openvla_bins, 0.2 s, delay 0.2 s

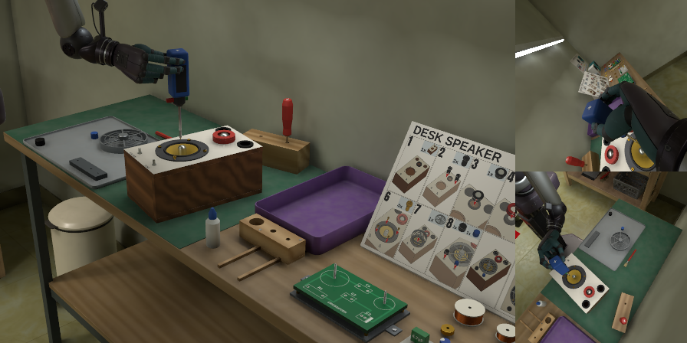R -190 -253 1603, 92 5 40, 34 44 -83, 36, tips 13 22 124, 24 72 126, 6 73 126, -9 41 58, -20 39 54. Base. Camera 821, 1 -90 -43

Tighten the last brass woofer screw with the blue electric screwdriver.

127 138 125 128 130 129 55 128 128 128 128 128 128 128 128 128 128 128 128 128 128 128 128 128 128
